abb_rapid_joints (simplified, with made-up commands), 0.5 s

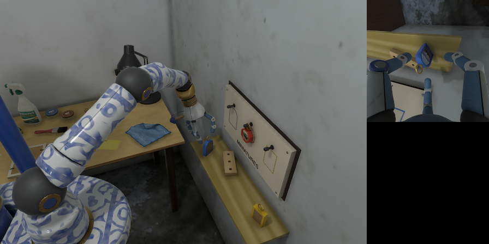R joints -43 60 22 65 -44 63 1, 482 435 91, 29 -19 -94, 25 96 -11, 75, tips 0 -46 146, 40 23 147, -39 23 146. Torso joints 510. Base. Camera 395 -403 820, 1 79 -62, 100 -5 -4
MoveAbsJ [-42.8,59.8,21.5,65.5,-44.3,63.5,0.5], v10, fine, tool0;
g_MoveTo 75.4;
Set_thumb [0.0,-45.7,146.4];
Set_index [39.7,23.1,146.8];
Set_middle [-39.5,22.5,146.1];
Set_torso [510.0];
Set_base [0.0,0.0,0.0];

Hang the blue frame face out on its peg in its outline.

MoveAbsJ [-54.3,69.0,16.0,49.4,-48.1,78.9,1.9], v150, fine, tool0;
g_MoveTo 76.1;
Set_thumb [0.0,-46.3,146.4];
Set_index [40.3,23.3,146.7];
Set_middle [-39.9,22.7,146.2];
Set_base [0.1,0.0,0.0];
